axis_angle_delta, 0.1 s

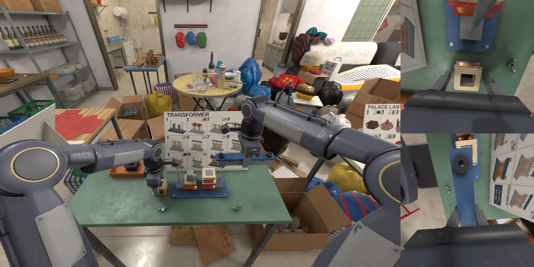R 471 -172 192, 0 0 -100, 100 1 0, 32. L 478 180 23, 0 0 -100, -100 0 0, 76. Base. Camera 61 -1 627, 80 -1 -60, -1 -100 0

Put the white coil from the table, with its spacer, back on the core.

right position: -0.1 0.0 0.5; rotation: -0.65 -0.75 -0.04 0.1; gripper: 1.9
left position: -0.1 0.0 -0.9; rotation: 0.01 -0.63 0.78 0.7; gripper: 4.5
base: 0.0 0.0 0.0
